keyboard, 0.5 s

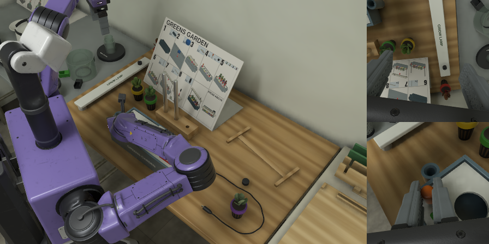R -239 1020 974, -26 59 76, 95 0 32, 17. L -304 774 1214, 0 100 0, -46 0 89, 94. Base. Camera 1133, 0 73 68, 100 0 0

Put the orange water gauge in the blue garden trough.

R> a1 f5 x17
